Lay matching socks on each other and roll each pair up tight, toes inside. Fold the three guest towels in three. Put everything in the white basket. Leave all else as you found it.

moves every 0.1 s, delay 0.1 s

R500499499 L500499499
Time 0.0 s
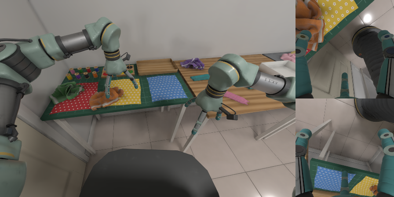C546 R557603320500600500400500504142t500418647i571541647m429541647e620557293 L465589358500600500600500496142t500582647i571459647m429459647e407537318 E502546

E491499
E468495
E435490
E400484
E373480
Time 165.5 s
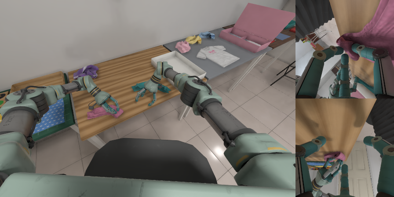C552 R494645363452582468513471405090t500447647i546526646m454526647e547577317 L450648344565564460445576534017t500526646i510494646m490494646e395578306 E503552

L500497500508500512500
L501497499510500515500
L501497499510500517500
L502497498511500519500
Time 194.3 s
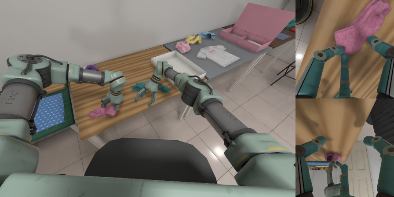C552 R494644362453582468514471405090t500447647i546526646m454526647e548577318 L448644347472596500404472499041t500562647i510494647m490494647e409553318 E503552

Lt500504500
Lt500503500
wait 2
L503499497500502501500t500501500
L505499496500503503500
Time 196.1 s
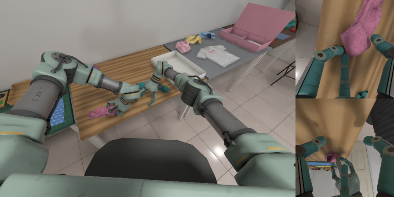C552 R494644363453582468514471405090t500447647i546526646m454526647e547577318 L453649343451586510415450517045t500568647i510494647m490494647e427555324 E503552

L500510499502500506500
L497508500501500505500
L495506500
L495504500
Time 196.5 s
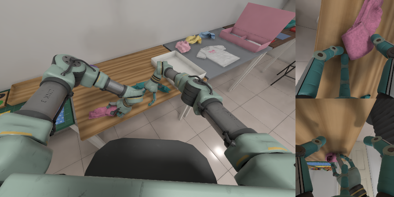C552 R494644362453582468514471405090t500447647i546526646m454526647e547577318 L452653343445583511419444516045t500568647i510494647m490494647e432558325 E503552

L496502500
hold
L499499499
hold
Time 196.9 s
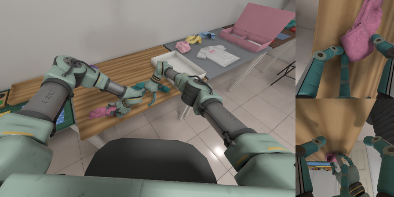C552 R494644362453582468514471405090t500447647i546526646m454526647e548577318 L451654343444582511420443517045t500568647i510494647m490494647e432559325 E503552

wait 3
L500499499
hold
hold
L499498499t500484500i505497500m495497500
L499498499500500498500t500480500
L498497499500500497500
L499497499500500496500t500488499
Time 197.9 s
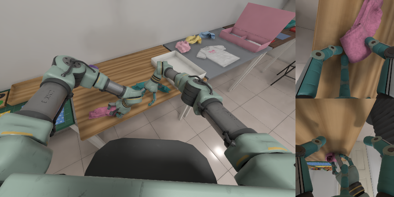C552 R494644363453582468514471405090t500447647i546526646m454526647e547577318 L451654343445583511419444517039t500552647i513493646m487493646e432559325 E503552

L498497499500500496500t500488500
L498497500500500496500t500488500
L498497500499500496500t500488500
L498498500499500496500t500488500
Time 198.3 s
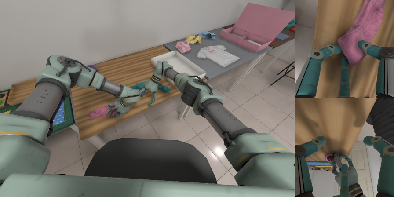C552 R494644362453582468514471405090t500447647i546526646m454526647e548577318 L450653344448585511417447517032t500538647i514491647m485492647e428558324 E503552

L498498499499500496500t500488500
L498498499t500488500
L498498499499500497500t500488500
L497499500499500497500t500497499i494504498m506504498
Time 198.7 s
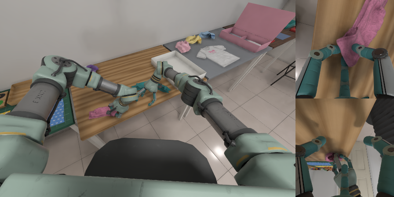C552 R494644362453582468514471405090t500447647i546526646m454526647e548577318 L450653344452587510415451517023t500524647i515491647m485491647e425558324 E503552

L497499500499500496500t500495497i488507495m512507495
L497499500499500496500t500493496i484510493m516509493
L497499499499500496500
L497498500499500495500i492505496
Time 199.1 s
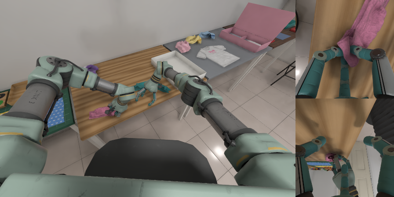C552 R494644363453582468514471405090t500447647i546526646m454526647e547577318 L449653344455589509413454518006t500519645i506497643m495497643e422558323 E503552

L497498499499500495500t500495498i493503497m506504497
L497497500499500494500t500497499i496502498m504502498
L496497500499499493500t500498500i498501500m502501500
L495496501499499492500t500499500i499500500m501500500
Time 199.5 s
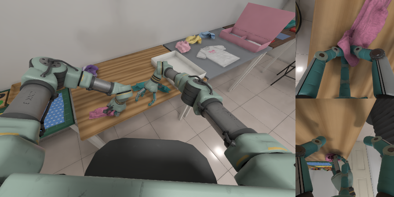C552 R494644363453582468514471405090t500447647i546526646m454526647e548577318 L448653344460591508410459518006t500519645i506497644m494497644e418558321 E503552

L494496501499499491500t500499500i500500501m500500501
L495495501498499490500t500499500
L494494500498498489500
L494493501498497488500i499500500
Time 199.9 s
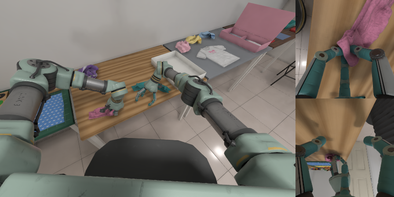C552 R494644363453582468514471405090t500447647i546526646m454526647e548577318 L446652345469595506407469518008t500520646i507496646m493496646e411558319 E503552

L494493501498497487500t500499500m501500500e473499486
L494493501497497485500e472501484
L493493500497497484500i499500500m500501500e472501483
L492493500497496482500m500501500
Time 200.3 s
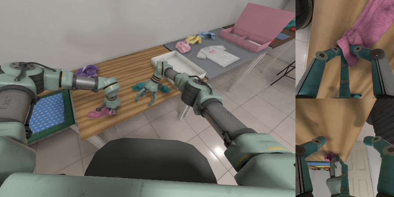C552 R494644363453582468514471405090t500447647i546526646m454526647e548577318 L445651345483598503403483515009t500520647i507496646m493495646e403557314 E503552

L491493500497496481500
L491493501497496480500
L490493501498496479500
L490493501498496478500
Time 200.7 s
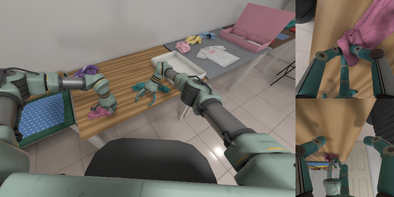C552 R494645363453582468514471405090t500447647i546526646m454526647e547577318 L443649345503600499401503511009t500520647i507495647m492495646e393559307 E503552

L489493500498496477500
L488493500498495476500
L487494500498495476500
L487495500499494477500
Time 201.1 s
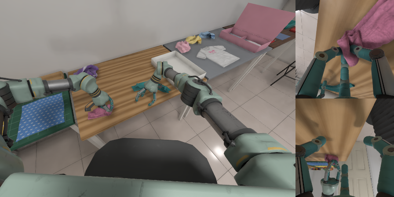C552 R494645363453582468514471405090t500447647i546526646m454526647e547577318 L440648346527596498404527507009t500520647i507495647m492495646e384562298 E503552

L487495499499494477500
L488495499500493477500
L488495499500493478500
L489496499501493479500
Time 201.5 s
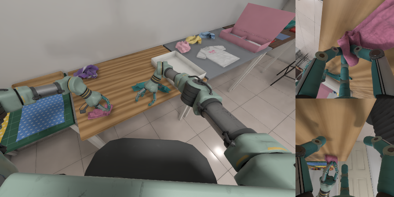C552 R494644363453582468514471405090t500447647i546526646m454526647e548577318 L437647346550587499413550500009t500520647i507495647m492495646e377566290 E503552

L489497499501494481500
L490498498501494483500
L491498498501494484500
L491498498501494485500
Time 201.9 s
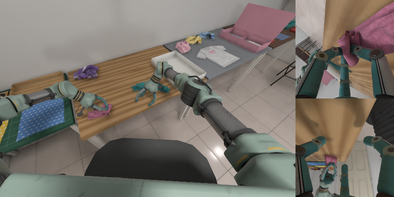C552 R494644363453582468514471405090t500447647i546526646m454526647e548577318 L434646346566575504425567495009t500520647i507495647m492495646e374570283 E503552

L491498498501495486500
L491499498502495487500
L493500498502495488500
L494500497501496490500
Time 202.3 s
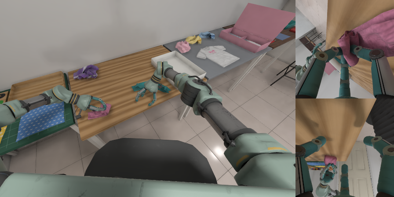C552 R494644363453582468514471405090t500447647i546526646m454526647e548577318 L431645346576564509437577493010t500520647i507495647m492495647e373574279 E503552

L496500498501497493500
L498499498
hold
hold
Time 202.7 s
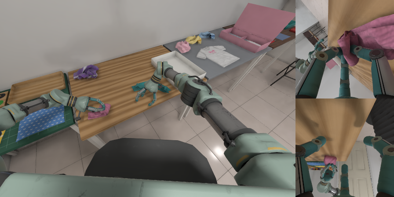C552 R494644363453582468514471405090t500447647i546526646m454526647e548577318 L429646346581558512443582491010t500520647i507495647m492495647e373577277 E503552

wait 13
Lt500504499i503499500m498499500
Lt500506500
Lt500508501m498499500
Lt500510502
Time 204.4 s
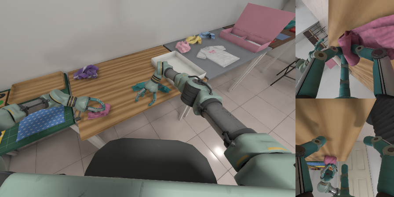C552 R494644363453582468514471405090t500447647i546526646m454526647e548577318 L429646346581558512443582491015t500524646i509495647m491495646e372577277 E503552

Lt500509502
Lt500509501
Lt500508501
Lt500507500
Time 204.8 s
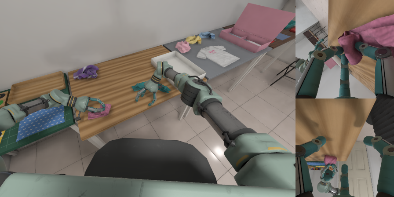C552 R494644363453582468514471405090t500447647i546526646m454526647e548577318 L429646346581558512443582491023t500535648i510494647m490494647e372577277 E503552

Lt500507500
Lt500507500
Lt500507500
Lt500507499
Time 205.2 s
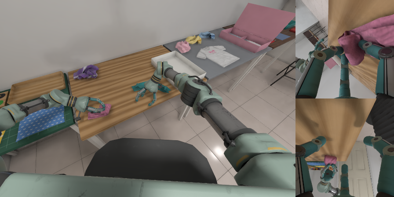C552 R494644363453582468514471405090t500447647i546526646m454526647e548577318 L429646346581558512443582491029t500544648i510494647m490494647e372577277 E503552

Lt500507499
Lt500507499
Lt500508500
L500499499500499502500t500509500
L500499498499499504500t500509500
L499498498499498507500
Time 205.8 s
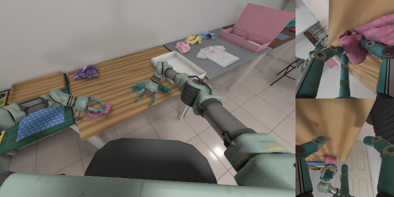C552 R494644363453582468514471405090t500447647i546526646m454526647e547577318 L429645346581558513443582491031t500547647i510494647m490494647e372576277 E503552

L499498498498497510500
L498498497498496512500
L498498498497495514500
L498498497497496516500
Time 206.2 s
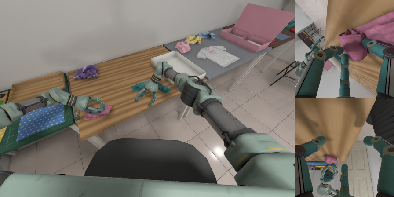C552 R494645363453582468514471405090t500447647i546526646m454526647e547577318 L429645346575565514437576489033t500551647i510494647m490494647e371573277 E503552

L499497498497497516500
L499497498498498512500
L500497499
hold
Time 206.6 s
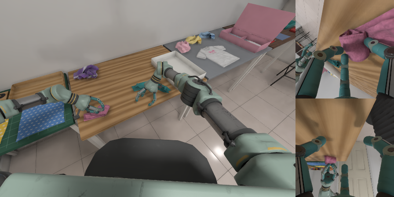C552 R494644363453582468514471405090t500447647i546526646m454526647e548577318 L428645345563576514426565484036t500554647i510494647m490494647e370569277 E503552

hold
hold
hold
L501498499500500501500
L502497499500500503500
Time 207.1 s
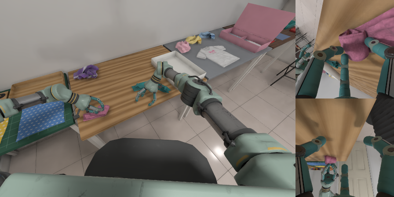C552 R494644363453582468514471405090t500447647i546526646m454526647e548577318 L428645345562578514424563483036t500555647i510494647m490494647e370568277 E503552

L501497499499500508500
L500497498498500512500
L499497498497500515500
L498497498496500517500
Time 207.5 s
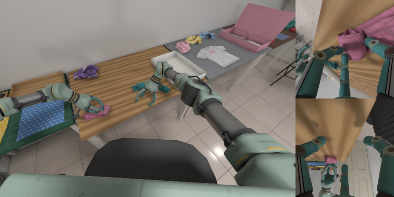C552 R494644363453582468514471405090t500447647i546526646m454526647e548577318 L427645345557581513421558482037t500556647i510494647m490494647e370566278 E503552

L498498499496500517500
L497499499496500518500
L496500498496500518500
L496500498497500518500
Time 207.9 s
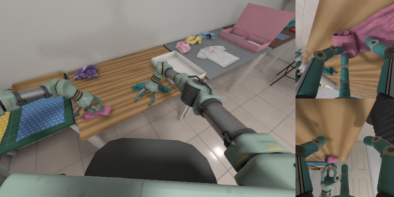C552 R494645363453582468514471405090t500447647i546526646m454526647e548577318 L426645345542590509412543480037t500556647i510494647m490494647e371563282 E503552

L496500498497500518500
L496501498497500517500
L497501498497500516500
L497501499497500515500
